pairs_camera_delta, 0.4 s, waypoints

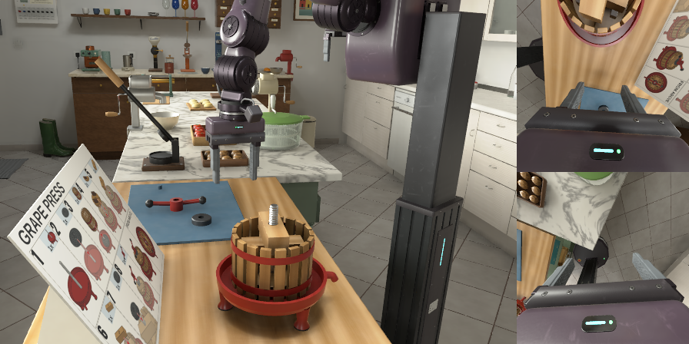R 289 -417 1649, -2 95 31, 76 -18 63, 110. L -48 7 932, -2 95 31, -94 9 -33, 69. Base. Camera 500, 3 -95 -31

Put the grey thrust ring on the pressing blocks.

R: position x=-1 y=+0 z=+0 rotation rx=+0.0 ry=+0.0 rz=+0.1 | L: position x=-63 y=+10 z=+135 rotation rx=+0.1 ry=-11.1 rz=-3.7 | base forward=+0 left=+0 turn_left=+0.0
